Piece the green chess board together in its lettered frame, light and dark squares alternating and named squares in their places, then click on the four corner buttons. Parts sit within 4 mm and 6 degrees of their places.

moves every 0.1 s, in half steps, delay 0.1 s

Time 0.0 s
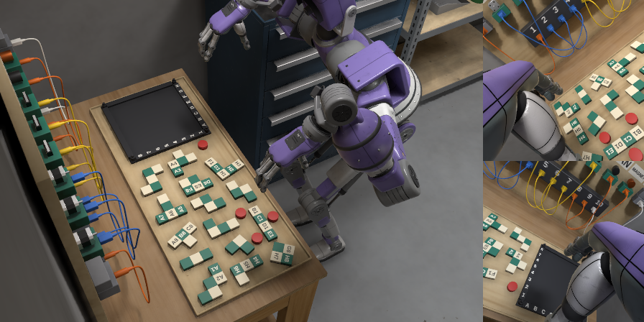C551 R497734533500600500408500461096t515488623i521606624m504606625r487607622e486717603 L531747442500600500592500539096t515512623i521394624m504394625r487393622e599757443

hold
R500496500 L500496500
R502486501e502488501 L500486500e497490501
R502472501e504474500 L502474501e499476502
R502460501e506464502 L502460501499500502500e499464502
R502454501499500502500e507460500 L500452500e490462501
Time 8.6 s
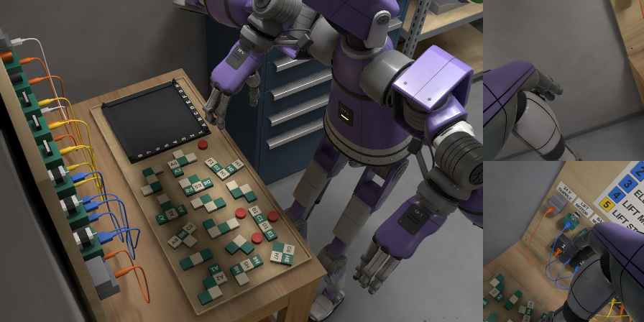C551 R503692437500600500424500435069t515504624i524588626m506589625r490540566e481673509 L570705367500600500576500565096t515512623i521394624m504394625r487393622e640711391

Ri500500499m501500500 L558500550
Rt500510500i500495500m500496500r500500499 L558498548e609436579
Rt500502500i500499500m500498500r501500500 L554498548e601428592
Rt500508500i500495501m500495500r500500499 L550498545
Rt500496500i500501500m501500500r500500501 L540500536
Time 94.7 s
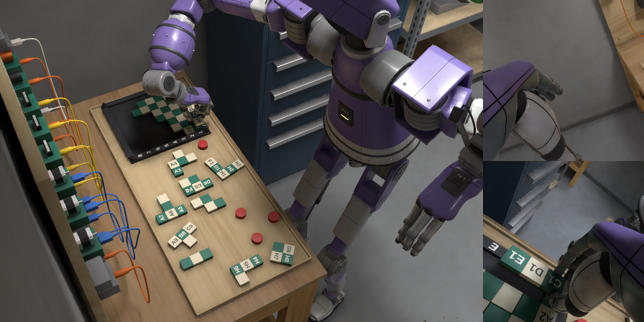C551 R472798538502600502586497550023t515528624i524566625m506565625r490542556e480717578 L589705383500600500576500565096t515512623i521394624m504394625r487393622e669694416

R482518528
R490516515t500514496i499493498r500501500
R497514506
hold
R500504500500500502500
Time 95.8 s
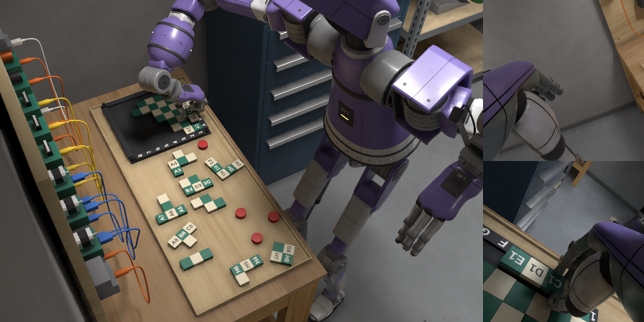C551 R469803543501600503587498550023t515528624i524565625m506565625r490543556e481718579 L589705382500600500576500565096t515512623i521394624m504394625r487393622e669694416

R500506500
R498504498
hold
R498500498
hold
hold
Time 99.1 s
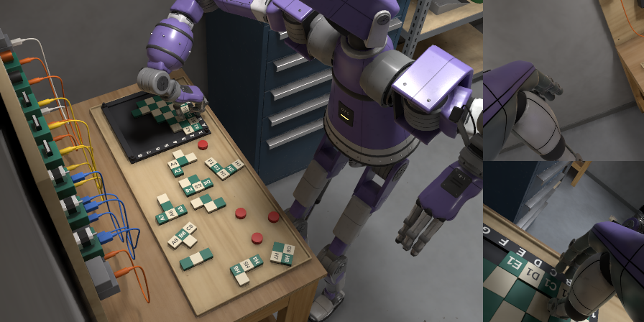C551 R469803542501600503587498550034t515522624i524571625m507571626r490540563e480718578 L589705382500600500576500565096t515512623i521394624m504394625r487393622e669694416

R500492498t500489500i500512500m500511500r500500502
R504486488t500484500i500516500m500516500
R509480475t500482500i500518500m500517500
R516478458t500482500i500517500m500517500
R522482440
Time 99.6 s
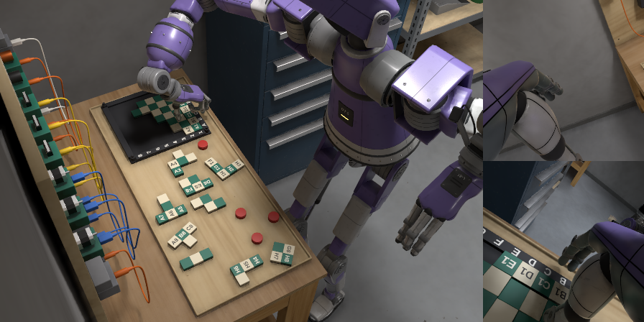C551 R470799539500600503587498550072t514503625i524591626m507590626r490540566e479718577 L589705383500600500576500565096t515512623i521394624m504394625r487393622e669694416

R526488425498500500500
R527496421e474508450
R529500417498506500500e473508442
R529500417500518500500
R531500417498536500500
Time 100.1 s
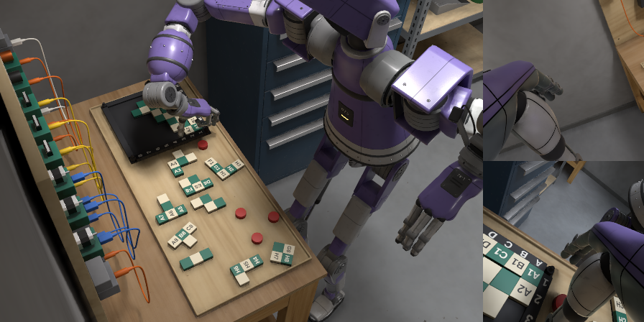C551 R477797519500600502588499547090t514494624i524599625m507599626r490540566e473721564 L589705382500600500576500565096t515512623i521394624m504394625r487393622e669694416

R529500419498554498500
R529500419498566500500
R529500417498572500500
R529500419498574500500
R529500417498576500500e499500496
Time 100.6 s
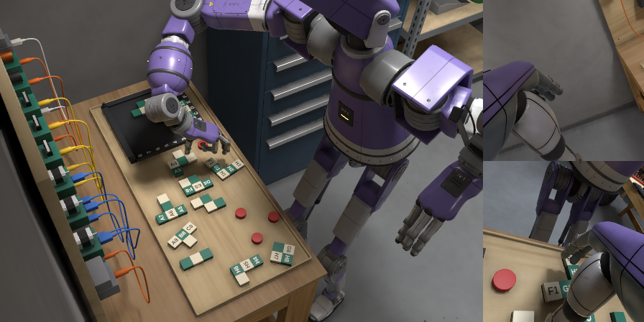C551 R484797497501600502600499495090t514494624i524599625m507599626r490540566e472724559 L589705382500600500576500565096t515512623i521394624m504394625r487393622e669694416

R529500417498576500500
R529498419498576500500
R529500419498576502500
R529500417498576502500
R527500421498572502500
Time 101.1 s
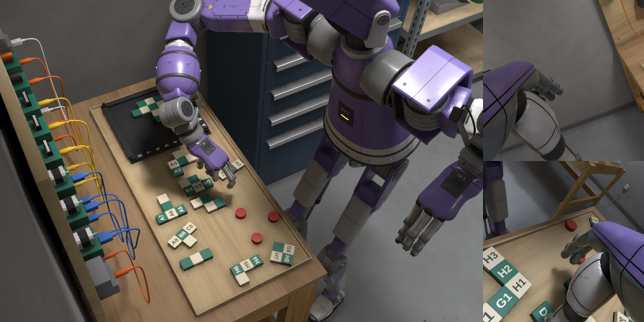C551 R491797477501600501578500438090t515494624i524599625m507599626r490540566e471724558 L589705382500600500576500565096t515512623i521394624m504394625r487393622e669694416

R526498427498566502500
R525498431498562502500
R527500431498564502500
R528500429498564502500
R526500423498568502500
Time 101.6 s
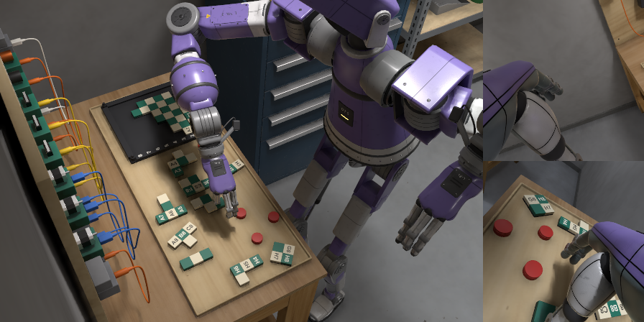C551 R499798456501600501523501403090t515494624i524599625m507599626r490540566e470731545 L589705382500600500576500565096t515512623i521394624m504394625r487393622e669694416

R527500417498574502500
R527500415498578502500
R525500417497576504500
R527504415499578504500e553558376
R527510415500576502500e566548372
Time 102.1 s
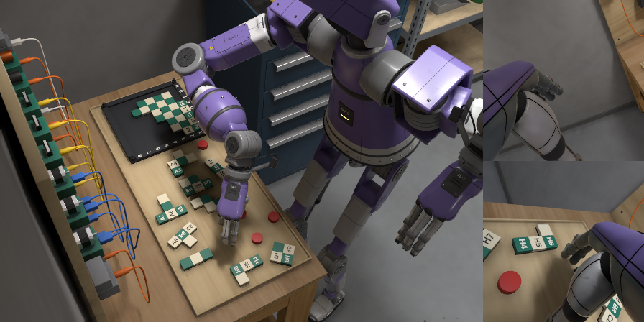C551 R506798434501600500458501409090t515494624i524599625m507599626r490540566e479748518 L589705383500600500576500565096t515512623i521394624m504394625r487393622e669694416

R526512425500572502500e572538384
R525514435500570502500
R517512452501554504500
R510510471501534504500
R504506486500518502500
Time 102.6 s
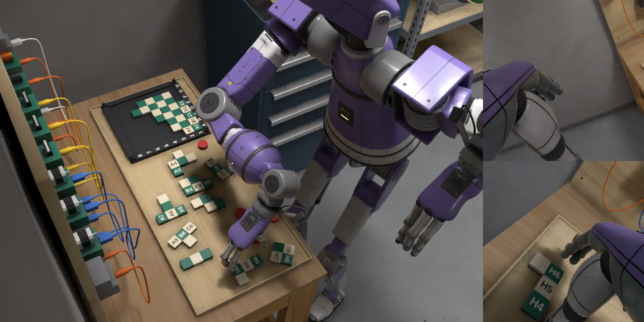C551 R512801417501600500415501447090t515494624i524599625m507599626r490540566e496755495 L589705382500600500576500565096t515512623i521394624m504394625r487393622e669694416

hold
hold
R500500500
hold
R500510498
